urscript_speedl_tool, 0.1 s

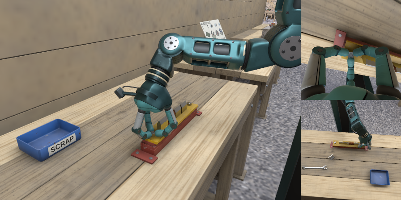R 8 341 537, 0 100 1, 69 0 72, 13, tips 0 -15 135, 13 7 136, -13 8 135. Base. Camera 389, 0 40 92, 100 -1 0

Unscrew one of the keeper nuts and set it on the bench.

speedl(in_tool([0.000, 0.000, 0.003, 0.00, 0.04, -1.98]), a=5)
rq_move(237)
set_thumb([0.000, 0.000, 0.000])
set_index([0.000, 0.000, 0.000])
set_middle([0.000, 0.000, 0.000])
set_base([0.000, 0.000, 0.00])
